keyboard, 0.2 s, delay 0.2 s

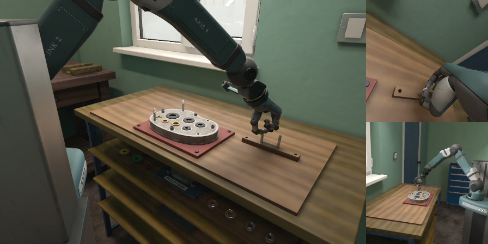R 250 332 642, 0 100 0, 94 0 34, 0, tips 18 36 106, 19 54 107, 6 44 68. Base. Camera 385, 0 41 91, 100 -1 0

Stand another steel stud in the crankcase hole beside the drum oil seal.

> r9
